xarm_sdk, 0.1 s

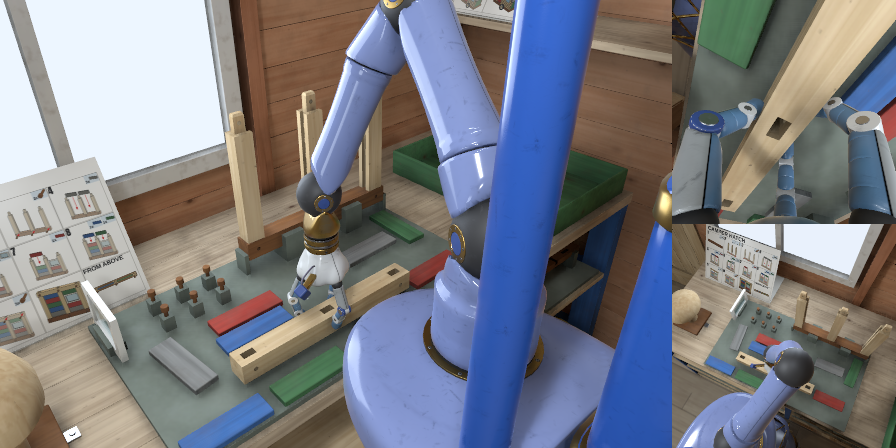R 382 28 829, 0 0 -100, 100 1 0, 52, tips 0 -31 148, 30 20 148, -29 20 148. Base. Camera -272 500 1519, 67 -52 -53, -63 -78 -3
arm.set_servo_cartesian([382.2, 28.4, 829.4, 179.9, -0.1, 90.4])
arm.set_gripper_position(309)
arm.move_thumb(0.0, -31.0, 148.3)
arm.move_index(29.5, 19.7, 147.6)
arm.move_middle(-28.7, 20.0, 147.9)
base.move(0.0, 0.0, 0.0)

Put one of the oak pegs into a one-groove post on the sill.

arm.set_servo_cartesian([380.0, 28.5, 819.2, 180.1, -0.1, 90.4])
arm.set_gripper_position(220)
arm.move_thumb(0.0, -8.1, 139.4)
arm.move_index(23.2, 4.0, 143.7)
arm.move_middle(-22.2, 4.1, 143.9)
base.move(0.1, 0.0, 0.0)
